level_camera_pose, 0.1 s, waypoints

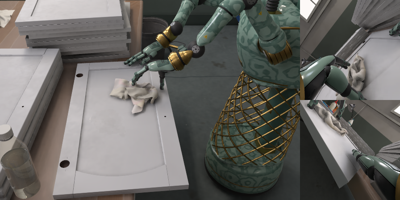R -23 661 1042, -28 95 -15, -84 -32 -43, 24, tips 47 87 62, 22 120 82, 4 129 86. L -10 595 836, -36 93 -5, 92 36 13, 81, tips 13 13 102, 18 -88 105, 3 -89 106. Camera 642, 0 62 78, 100 0 0
R494665510472595485416468457024t500500500i500500500m500500500 L498649459464593495592536513081t500500500i500500500m500500500

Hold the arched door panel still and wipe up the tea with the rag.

R494664510474596486415471456020i500501500m500489510 L498647458t500498501i500498500
